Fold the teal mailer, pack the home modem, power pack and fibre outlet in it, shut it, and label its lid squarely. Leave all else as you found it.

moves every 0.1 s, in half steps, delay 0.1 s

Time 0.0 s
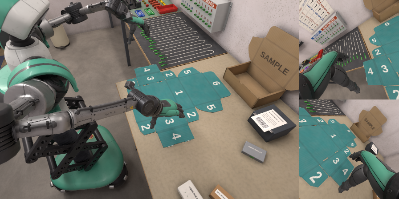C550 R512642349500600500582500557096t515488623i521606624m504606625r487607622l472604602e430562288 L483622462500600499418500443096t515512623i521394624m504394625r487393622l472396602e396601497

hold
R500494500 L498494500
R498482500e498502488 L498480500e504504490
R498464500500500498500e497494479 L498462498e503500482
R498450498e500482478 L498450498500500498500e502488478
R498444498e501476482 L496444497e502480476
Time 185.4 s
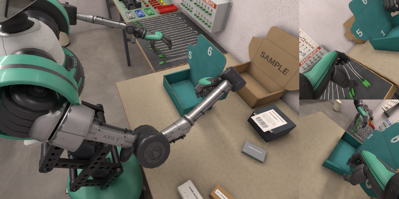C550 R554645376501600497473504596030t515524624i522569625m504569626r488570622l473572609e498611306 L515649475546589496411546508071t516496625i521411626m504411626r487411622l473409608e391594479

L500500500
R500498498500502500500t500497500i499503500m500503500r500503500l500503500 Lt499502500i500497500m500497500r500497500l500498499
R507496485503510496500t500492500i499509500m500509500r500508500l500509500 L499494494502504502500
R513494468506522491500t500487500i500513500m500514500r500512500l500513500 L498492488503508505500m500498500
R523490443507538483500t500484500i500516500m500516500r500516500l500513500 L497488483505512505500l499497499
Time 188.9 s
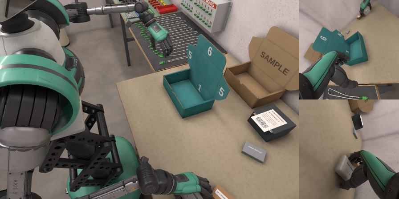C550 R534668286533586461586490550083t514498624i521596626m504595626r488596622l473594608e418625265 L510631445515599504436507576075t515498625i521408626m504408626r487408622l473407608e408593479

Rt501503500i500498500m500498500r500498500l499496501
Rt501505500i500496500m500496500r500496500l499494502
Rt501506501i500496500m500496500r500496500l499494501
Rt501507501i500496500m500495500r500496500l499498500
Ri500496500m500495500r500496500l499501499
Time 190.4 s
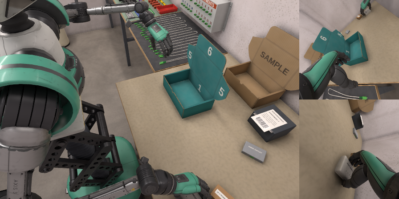C550 R534668286533586461586490550056t513506624i521577626m504577626r488577622l472590609e418625264 L510631445515599504436507576075t515498625i521408626m504408626r487408622l473407608e408593479

Ri500495500r500495500
Rt502504500i500499499m500497499r500495500
Rt503510500i500497499m500496499
Rt503515500i500495499m500496499
Rt503516500m500496499
Ri500493499m500495499
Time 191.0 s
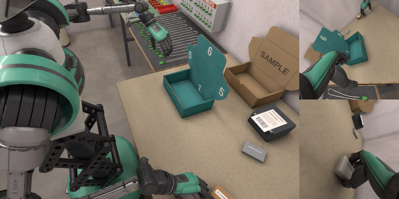C550 R534668286533586461586490550054t513507624i521575625m504576625r488571622l472590609e418625264 L510631445515599504436507576075t515498625i521408626m504408626r487408622l473407608e408593479

Rr500498500
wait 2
Rr500497499
hold
R500498500
R500482500
R502462500
R502430500t499515499r500498500
R500412500
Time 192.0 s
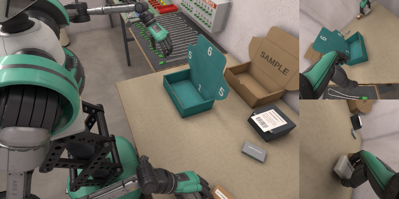C550 R534658286533586461586489550053t515507624i521575625m504576625r487571622l472590609e419624262 L510631445515599504436507576075t515498625i521408626m504408626r487408622l473407608e408593479

R498414500
R498434500
R500462500
hold
hold
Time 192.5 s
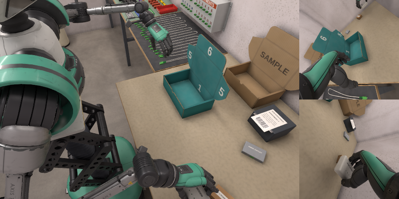C550 R534647286533586462586489550053t514507624i521575625m504576625r487571622l472590609e421621259 L510631445515599504436507576075t515498625i521408626m504408626r487408622l473407608e408593479

Rt498515499
R502498502
R513496518500502500500
R528494539500504500500
R544490564500504500500
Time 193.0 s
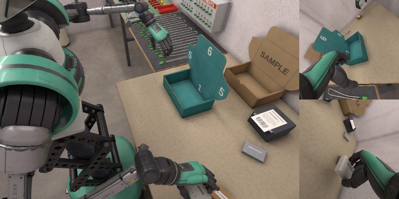C550 R536646290533586461586489549053t513507624i521575625m504576626r487571622l472590609e426624260 L510631445515599504436507576075t515498625i521408626m504408626r487408622l473407608e408593479

R553488584500506500500
R557488596500506500500
R556488602500506500500
R551488608500506500500
R547488611502506498500r501497499
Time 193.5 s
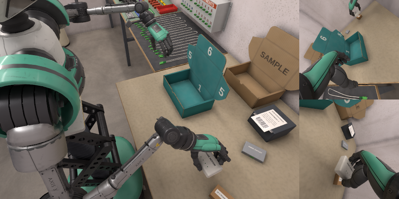C550 R551644316529586458590490543053t513507624i521575625m504576626r487571622l472590609e452632273 L510631445515599504436507576075t515498625i521408626m504408626r487408622l473407608e408593479

R540490614502506498500
R534490615500504500500
R525490618500504500500
R515492618500504498500
R501494618500504498500
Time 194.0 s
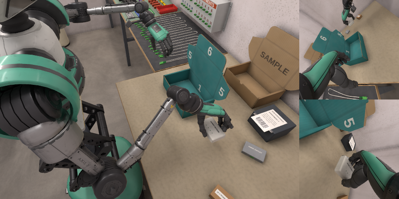C550 R558642343528586457591490539053t513507624i521575625m504576626r488571622l472590609e469635297 L510631445515599504436507576075t515498625i521408626m504408626r487408622l473407608e408593479

R489496618502504500500e534490578
R477496616502504500500e543478558
R470498613500504500500e552468543
R464502610500504500500e544470552
R464504610e523478571
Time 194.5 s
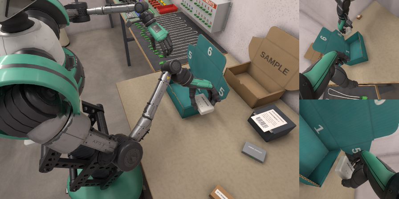C550 R552642372526586456593490536053t513507624i521575625m504576626r488571622l472590609e480629313 L510631445515599504436507576075t515498625i521408626m504408626r487408622l473407608e408593479

R464504612502502500500e503484584
R464502612e498478589
R464504612t498515499e509464581
R466510610e523450573
R473522603e525442569
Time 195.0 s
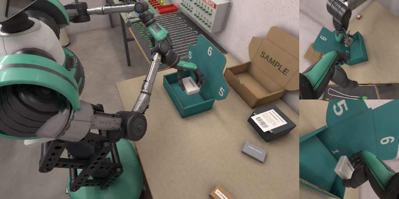C550 R542644404526586456593490534053t512507624i521575625m504576626r488572622l472590609e482621334 L510631445515599504436507576075t515498625i521408626m504408626r487408622l473407608e408593479

R481538592e518444566
R488558563502500500500e509458546
R493574533e504476525
R496578512e504488511
R497570504502500500500e505490507
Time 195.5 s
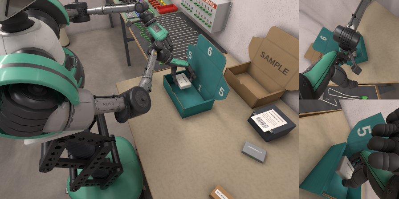C550 R540660415526586456593489534053t512507624i521575625m504576626r488572622l472590609e484611345 L510631445515599504436507576075t515498625i521408626m504408626r487408622l473407608e408593479

R498554500e505492505
R500536500t500511500i500495500m500496500r500498499e503492505
R500518500t500504500i500498500m500499500r500499500e502494502
Rt500499500i500501500m500501500r500501500
Rt500499500r500502500l500501499
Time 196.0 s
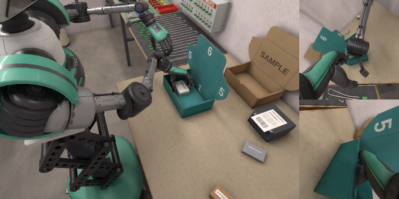C550 R540667415526586456593489534055t512506624i521576625m504577626r488572622l472590609e485610346 L510631445515599504436507576075t515498625i521408626m504408626r487408622l473407608e408593479

Rt500498500i500502500m500502500r500503500l500502499
R500500498t500498500i500502500m500502500r500503500l500504499
Rt500495500i500507500m500507500r500507500l499507497
Rt501496500i500511500m500511499r500513500l499507497
Rt502499500m500509499r500513500l500503499
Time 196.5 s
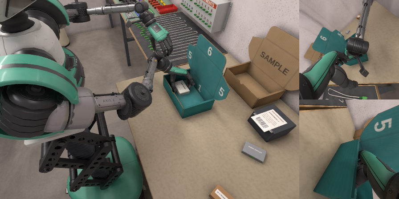C550 R540667415526586456593489534068t513501624i521584625m504584626r488581622l472595607e485610346 L510631445515599504436507576075t515498625i521408626m504408626r487408622l473407608e408593479

Rt502503500l500499500
Rm500501500l500497501
Rt501503500l500497501
Rl500496502
hold
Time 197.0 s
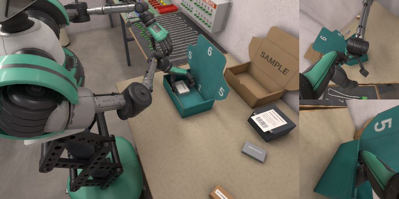C550 R540667415526586456593489534069t515504624i521589625m504589625r488589622l472593608e485610346 L510631445515599504436507576075t515498625i521408626m504408626r487408622l473407608e408593479

R500496500l500498501
R500480500e513490496
R500458500e526478492
R500438500e534466489
R499426496e541456486
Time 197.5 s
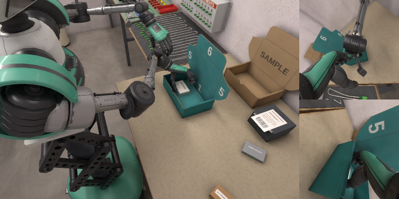C550 R540658415526586456593489534069t515505624i521589625m504589625r488589622l472591609e489606345 L510631445515599504436507576075t515498625i521408626m504408626r487408622l473407608e408593479

R499418480e551446472
R500420460e556448454
R511440433e552468431
R524466413e542488414
R535482396e536494401
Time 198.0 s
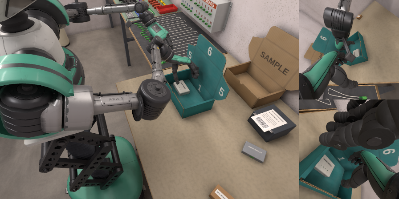C550 R543643401526586457593489534069t515505624i521589625m504589625r488589622l472591609e502597330 L510631445515599504436507576075t515498625i521408626m504408626r487408622l473407608e408593479

R540488389
R540494389
R537498395
R530498414
R522498437
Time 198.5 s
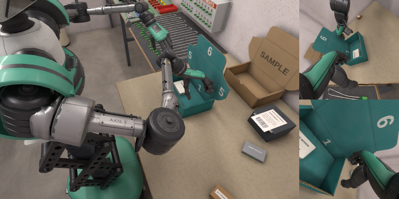C550 R551642377526586457593489534069t515505624i521589625m504589625r488589622l472591609e506596304 L510631445515599504436507576075t515498625i521408626m504408626r487408622l473407608e408593479

R511500467
hold
hold
hold
hold
